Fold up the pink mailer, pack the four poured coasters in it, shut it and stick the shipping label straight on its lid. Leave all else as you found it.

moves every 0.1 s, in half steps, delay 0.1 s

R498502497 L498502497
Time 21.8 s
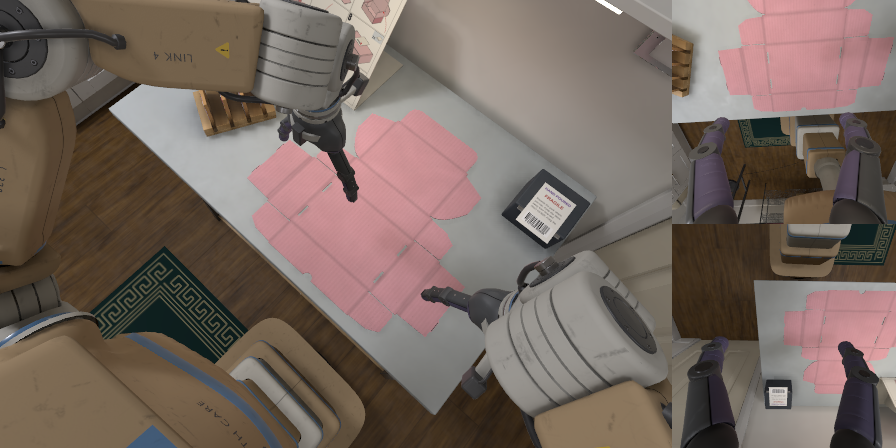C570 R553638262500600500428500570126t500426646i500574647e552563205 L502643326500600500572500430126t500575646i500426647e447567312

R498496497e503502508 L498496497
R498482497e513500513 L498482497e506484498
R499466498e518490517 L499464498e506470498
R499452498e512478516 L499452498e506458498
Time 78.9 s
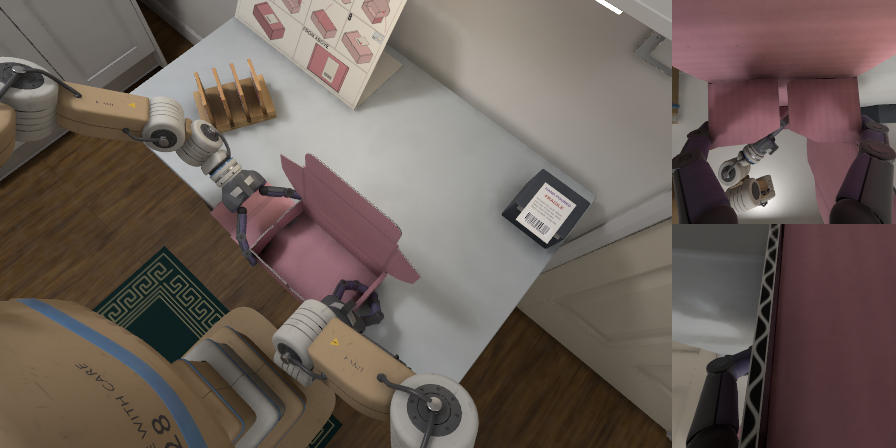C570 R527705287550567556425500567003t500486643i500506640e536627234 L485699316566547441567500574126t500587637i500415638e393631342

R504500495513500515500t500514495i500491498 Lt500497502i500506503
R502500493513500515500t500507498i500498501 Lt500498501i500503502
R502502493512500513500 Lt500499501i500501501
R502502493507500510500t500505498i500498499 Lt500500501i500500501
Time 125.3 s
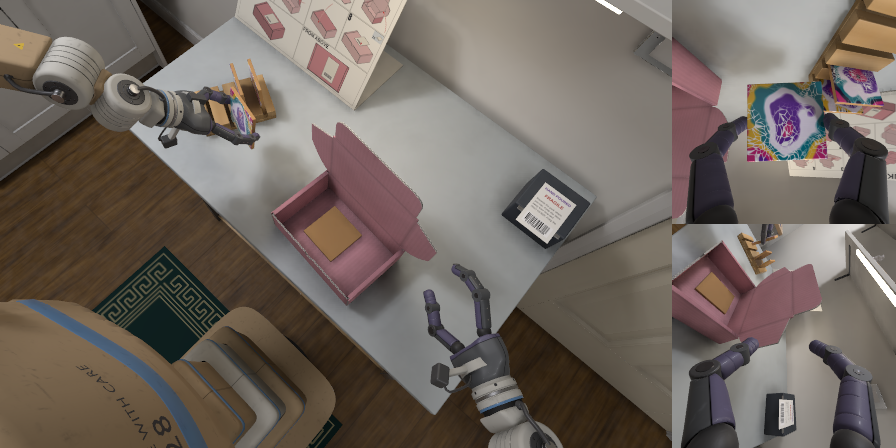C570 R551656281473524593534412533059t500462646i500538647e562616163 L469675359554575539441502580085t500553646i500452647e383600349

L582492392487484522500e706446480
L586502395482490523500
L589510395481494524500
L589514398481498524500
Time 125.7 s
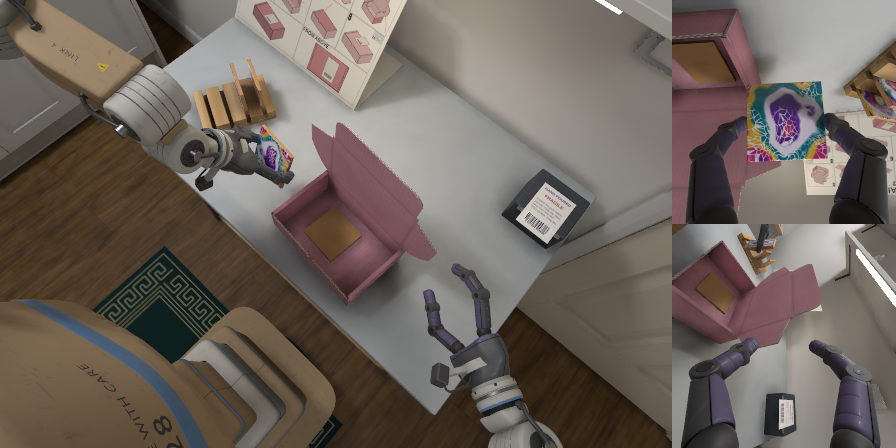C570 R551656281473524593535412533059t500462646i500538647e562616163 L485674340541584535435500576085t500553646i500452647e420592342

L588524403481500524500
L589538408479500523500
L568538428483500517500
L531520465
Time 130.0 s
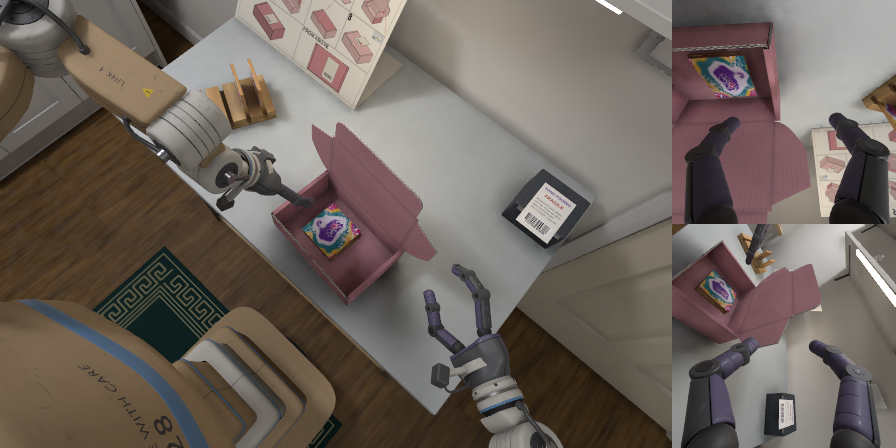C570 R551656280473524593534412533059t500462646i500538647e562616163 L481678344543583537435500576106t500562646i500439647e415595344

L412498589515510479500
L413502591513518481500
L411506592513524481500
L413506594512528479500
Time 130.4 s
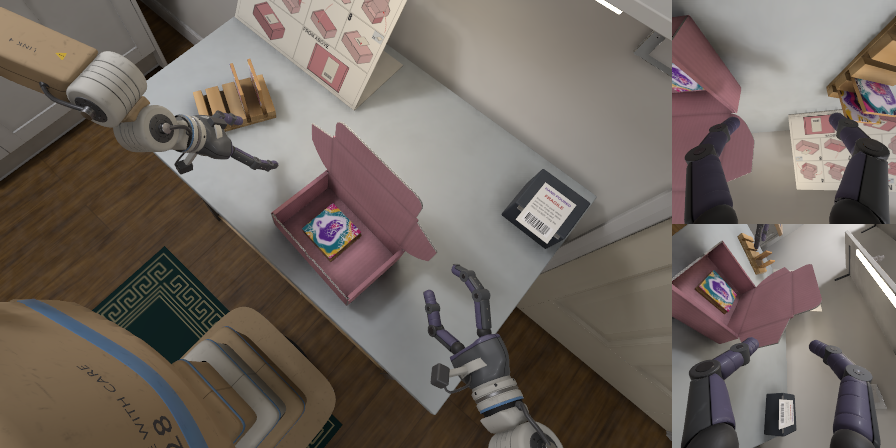C570 R551656281473524593534412533059t500462646i500538647e562616163 L466678360556574538443501582106t500562646i500439647e378601348

L412506597513532478500
L415506597513532478500
L428514595512526479500
L441524595510520480500
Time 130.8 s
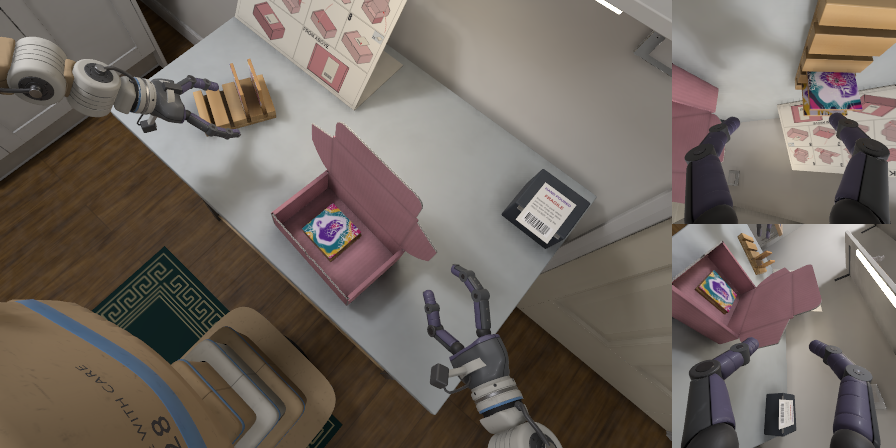C570 R551656281473524593534412533059t500462646i500538647e562616163 L448680383574560529463501593107t500562646i500439647e355606340

L463540592508512484500e528524512
L483548585507504485500e555536521
L497534550
L501514514
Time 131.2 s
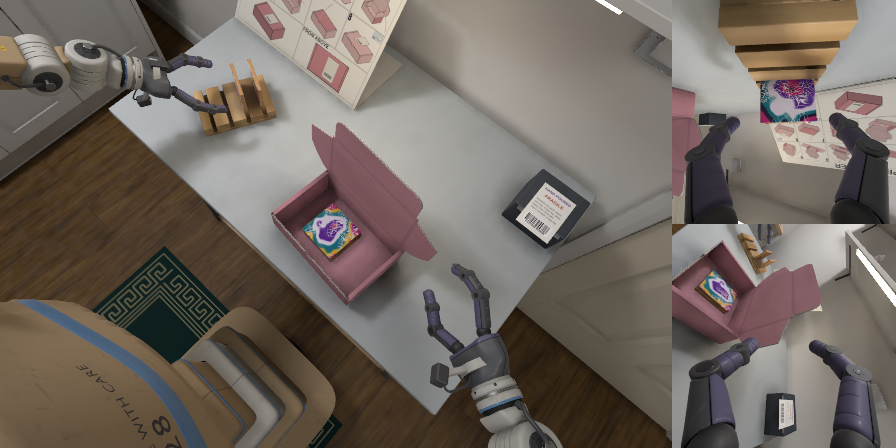C570 R551656281473524593534412533059t500462646i500538647e562616163 L445687397580553528467500594107t500562646i500439647e362612343

hold
hold
L500502497500500500500
hold
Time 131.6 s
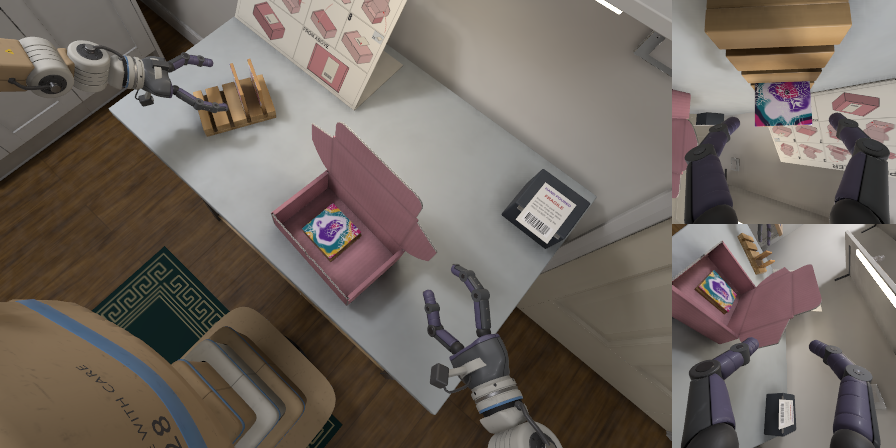C570 R551656281473524593534412533059t500462646i500538647e562616163 L445687397580553528466500594107t500562646i500439647e363612343

L510510503t500497500i500503500
L526528508t500493501i500509501
L537538510t500497500i500503500
L537538510t500501500i500499500
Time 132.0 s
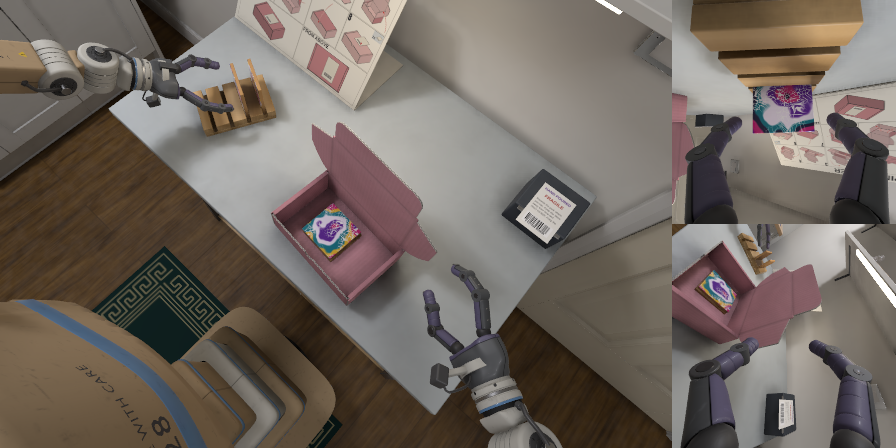C570 R551656281473524593534412533059t500462646i500538647e562616163 L449692398580553528467500594096t500557647i500444647e369616344

L532530509i500496499
L523522508
L515516504
L508508501i500499500
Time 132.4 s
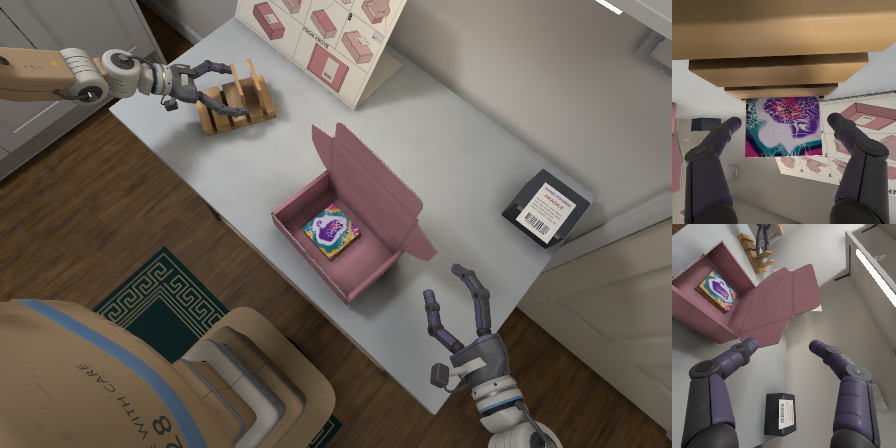C570 R551656281473524593534412533059t500462646i500538647e562616163 L455697400580553528467500594103t500560646i500441646e376621345

hold
hold
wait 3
L500500497
hold
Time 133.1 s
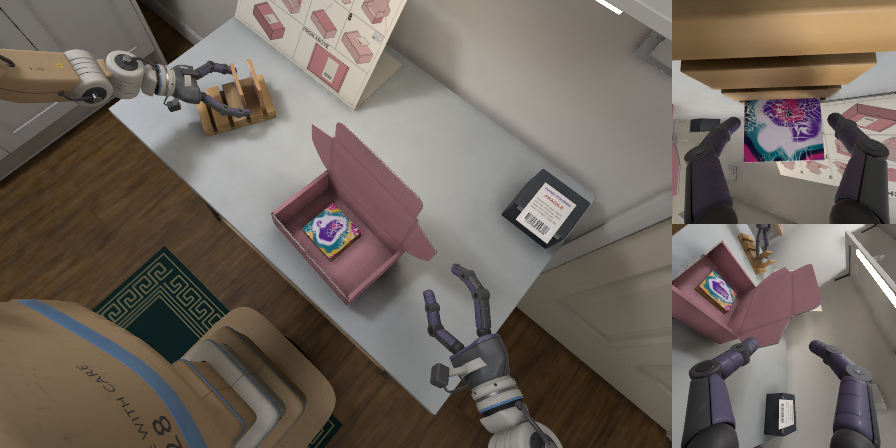C570 R551656281473524593534412533059t500462646i500538647e562616163 L455697400580553528466500594104t500560646i500440647e376622345

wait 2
Lt500488500i500512500
hold
Li500512500
Lt500499500i500501500
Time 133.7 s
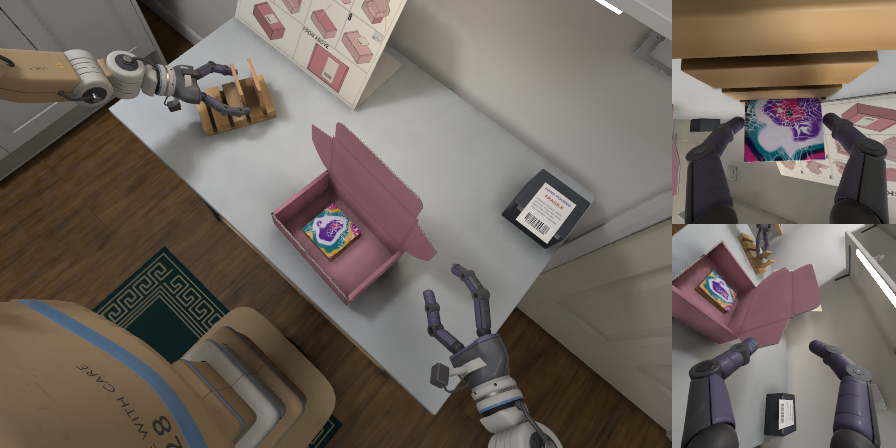C570 R551656281473524593534412533059t500462646i500538647e562616163 L456697400580553528466500594087t500551646i500448646e376622345

Lt500503500i500507500
Lt500497500i500514500
L499500498t500493501i500518500
Lt500491500i500515500
L499500498t500485500i500518499
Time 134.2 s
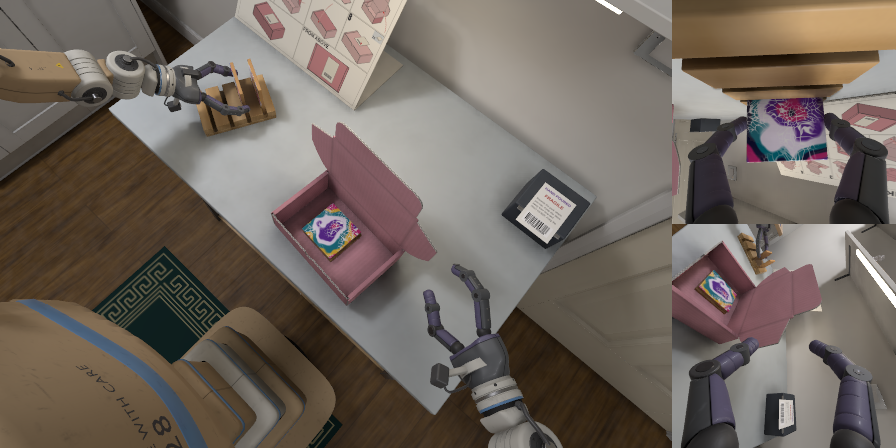C570 R551656281473524593534412533059t500462646i500538647e562616163 L456697400580553528466500594085t500553646i500452647e376622345

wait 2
Lt500487500i500518499
L499492498
L499480498
L499470498
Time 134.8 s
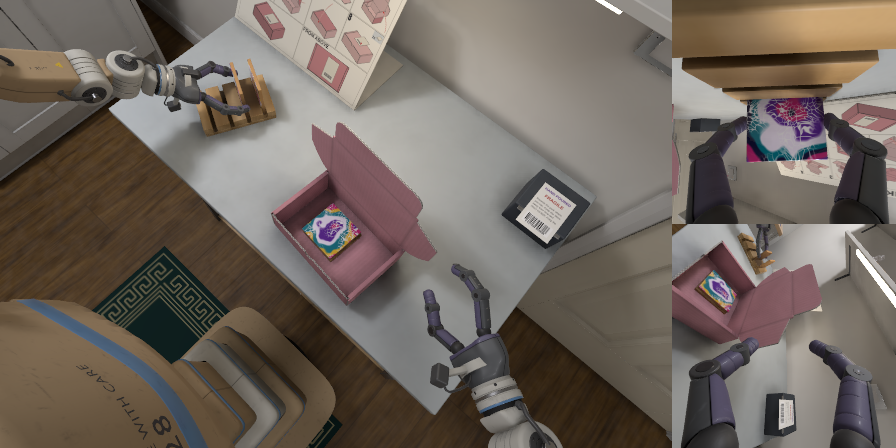C570 R551656281473524593534412533059t500462646i500538647e562616163 L456695400580553528466500594085t500553646i500452647e375620345

L498468497
L498454491
L499434481500498503500
L511430455496492508500
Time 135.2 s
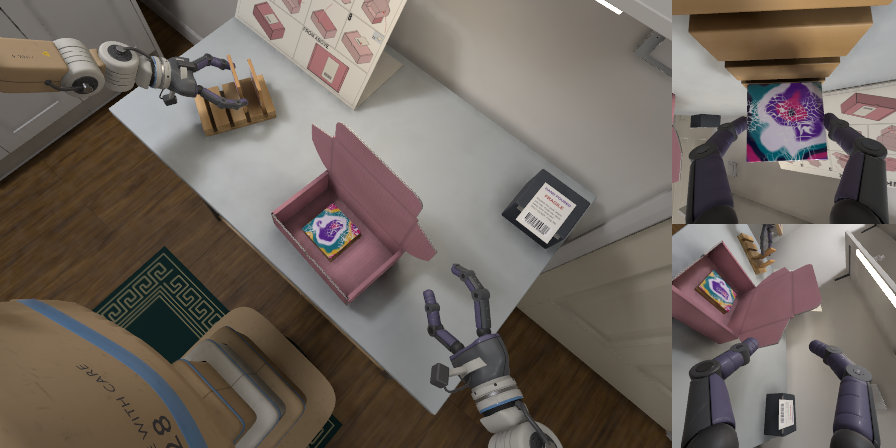C570 R551656281473524593534412533059t500462646i500538647e562616163 L455685399579554529465500594085t500553646i500452647e369612345

L530452416491484514500e474448499
L547472389489478518500e504462505
L554480374488474521500e532464514
L555482373487474522500
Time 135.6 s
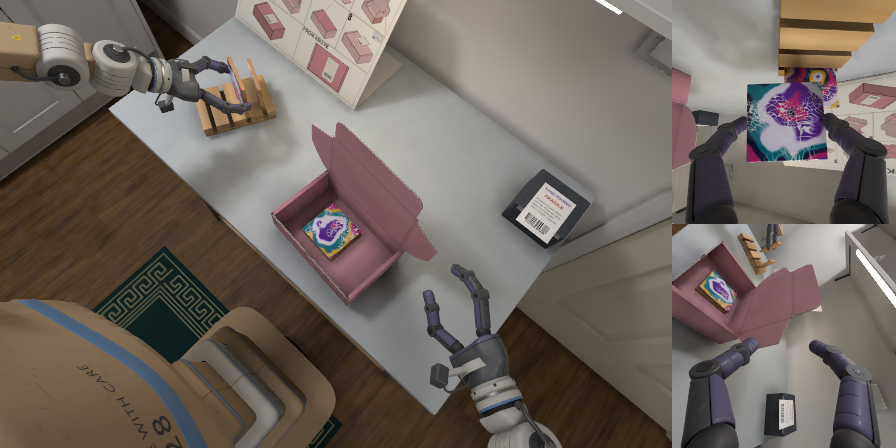C570 R551656281473524593534412533059t500462646i500538647e562616163 L463677379567565536452502588085t500553646i500452647e368604346

L556484370487474522500
L558484376487476522500
L563486379487480522500e686448500
L572492385484484522500e695450476
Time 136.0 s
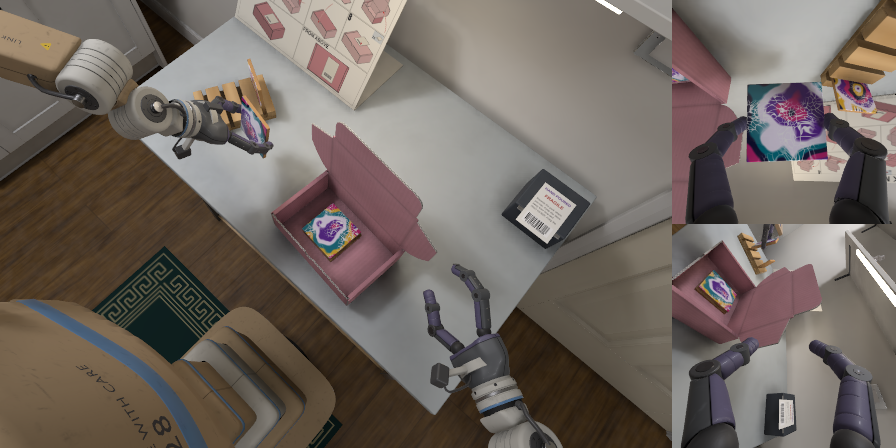C570 R551656281473524593534412533059t500462646i500538647e562616163 L473674356552576539439501579085t500553646i500452647e396595349

L579502395482490523500e679462453
L585510396481496524500
L589514398481498524500
L590526399479500523500
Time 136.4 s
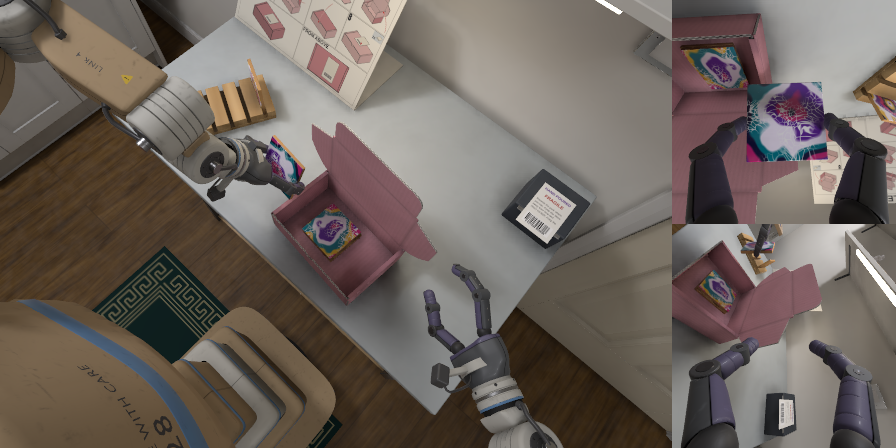C570 R551656281473524593534412533059t500462646i500538647e562616163 L490675335537587532434500576085t500553646i500452647e428591338

L589538408479500523500
L568538430483500517500
L532520466
L506506491
